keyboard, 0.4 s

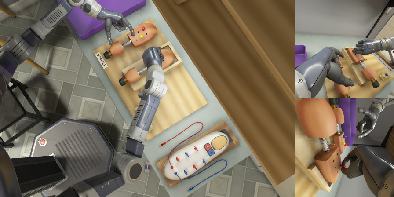R 63 1230 396, 52 70 49, -67 -3 74, 2, tips 11 35 124, 16 59 126, 7 45 63, -10 43 56, -22 42 51. L -96 1193 460, 33 58 -75, -92 1 -40, 59, tips 15 4 125, 15 -97 125, 6 -44 74, -10 -40 66, -21 -39 60. Base. Camera 1329, 1 99 16, 100 -1 0

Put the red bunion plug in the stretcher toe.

R> f2 x2 thumb 2 0 0 L> x1
